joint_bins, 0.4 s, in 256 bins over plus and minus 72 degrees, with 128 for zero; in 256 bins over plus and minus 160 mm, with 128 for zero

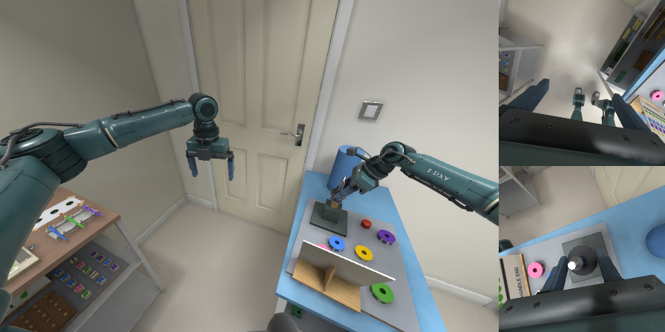R joints 80 40 -81 61 -76 70 -51, 622 -236 159, 18 44 -88, 92 -38 0, 49. L joints 96 38 -86 84 94 -98 47, 524 201 257, 0 0 -100, 0 -100 0, 110. Torso joints 314. Base. Camera 117 15 568, 83 14 -55, 16 -99 0

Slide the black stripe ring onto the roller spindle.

126 127 127 127 127 126 127 147 128 128 128 128 128 128 128 255 128 128 128 128
